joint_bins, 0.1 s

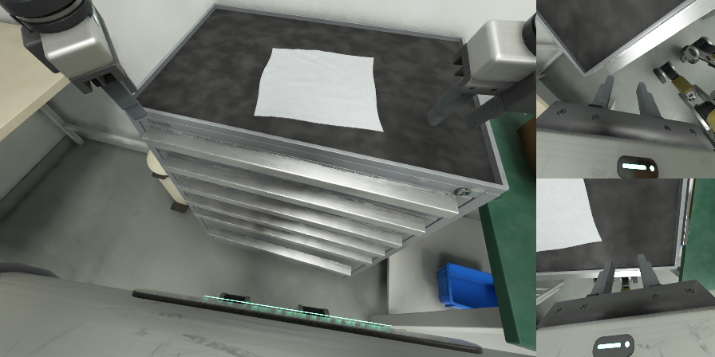R joints 89 59 -70 129 87 -99 67, 382 -212 685, 26 0 -96, 1 -100 0, 41. L joints 94 68 -75 130 94 -98 8, 357 247 685, 18 0 -98, -80 -58 -14, 41. Torso joints 418. Base. Head 8 58. Camera 108 9 911, 52 7 -85, 14 -99 0

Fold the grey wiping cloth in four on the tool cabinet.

128 128 128 128 128 128 128 95 128 128 128 128 128 128 128 96 128 128 128 124 128 128
